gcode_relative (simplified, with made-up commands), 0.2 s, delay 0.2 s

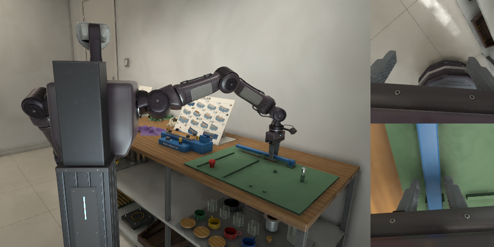R 245 -795 802, 0 0 -100, -64 77 0, 38. L 554 185 648, 0 0 -100, 0 -100 0, 110. Base. Camera -895 -274 1237, 97 -6 -23, -6 -100 2

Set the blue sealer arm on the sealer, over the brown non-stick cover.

T1 G91 G1 X0.0 Y0.0 Z0.0 A0.0 B0.0 C0.0 S0.4
